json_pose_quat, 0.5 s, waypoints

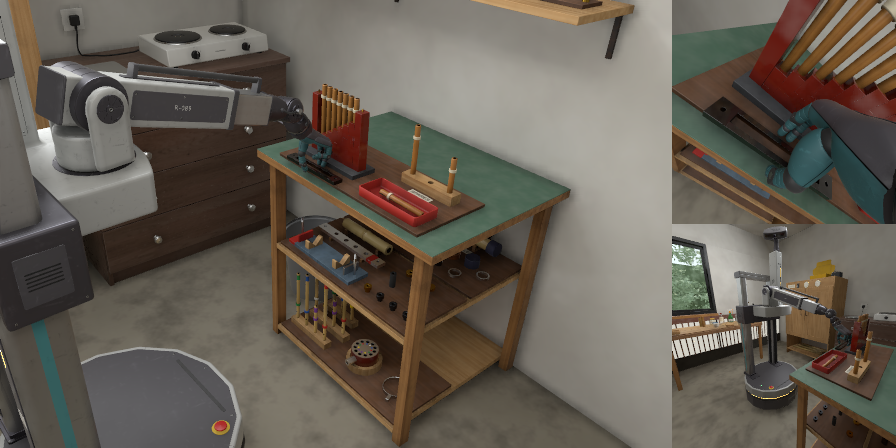R 715 90 27, -1 1 -100, 100 -2 -1, 46, tips 15 17 122, 24 78 123, 6 78 123, -8 31 78, -18 32 70. Base. Camera -367 -1175 828, 58 63 -52, 75 -67 4
{"arm": {"position": [0.715, 0.090, 0.027], "rotation": [0.006, -0.714, -0.700, 0.000], "gripper": 0.046, "thumb": [0.015, 0.017, 0.122], "index": [0.024, 0.078, 0.123], "middle": [0.006, 0.078, 0.123], "ring": [-0.008, 0.031, 0.078], "little": [-0.018, 0.032, 0.070]}, "base": [0.000, 0.000, 0.000]}

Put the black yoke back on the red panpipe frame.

{"arm": {"position": [0.714, 0.090, 0.027], "gripper": 0.015, "thumb": [0.017, 0.036, 0.122], "index": [0.021, 0.064, 0.123], "middle": [0.003, 0.058, 0.123], "little": [-0.018, 0.032, 0.071]}}
